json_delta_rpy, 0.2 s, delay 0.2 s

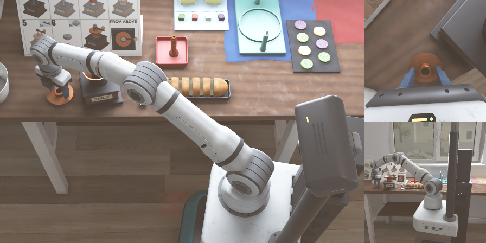R 726 -245 27, 0 0 -100, -93 37 0, 53. Base. Camera 185 652 1533, 6 -49 -87, -99 -16 2

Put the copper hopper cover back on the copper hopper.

{"arm": {"position": {"x": -0.3, "y": -0.3, "z": -0.1}, "rotation": {"roll": 0.0, "pitch": 0.0, "yaw": -0.5}, "grip": 0.12}}
